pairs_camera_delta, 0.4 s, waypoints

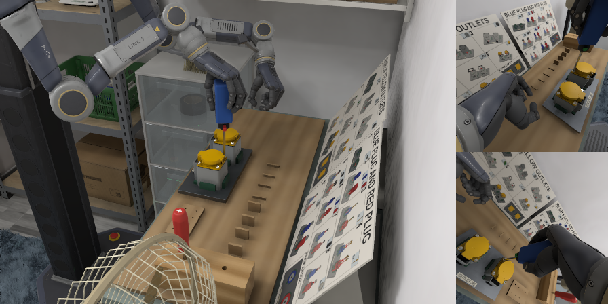R -9 -116 1075, 0 93 37, 98 7 -18, 39, tips 13 19 125, 20 70 125, 4 75 125, -14 76 122, -28 67 109. L 86 -126 1273, -38 90 23, -62 -43 66, 6, tips 18 -32 107, 18 -62 108, 6 -44 74, -10 -40 66, -22 -39 59. Base. Camera 743, -1 -83 -55

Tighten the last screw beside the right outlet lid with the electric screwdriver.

R: position x=-3 y=-5 z=-4 rotation rx=+0.4 ry=-13.0 rz=-8.9 grip=-16 thumb thumb_x=+10 thumb_y=+24 thumb_z=-5 index index_x=-1 index_y=-9 index_z=-2 middle middle_x=-1 middle_y=-10 middle_z=-3 ring ring_x=+0 ring_y=-4 ring_z=-1 | L: position x=-1 y=+0 z=+0 rotation rx=+0.0 ry=+0.0 rz=-0.1 grip=-1 thumb thumb_x=+0 thumb_y=+0 thumb_z=+0 index index_x=+0 index_y=+0 index_z=+0 middle middle_x=+0 middle_y=+0 middle_z=+0 ring ring_x=+0 ring_y=+0 ring_z=+0 little little_x=+0 little_y=+0 little_z=+0 | base forward=+0 left=+0 turn_left=+0.0
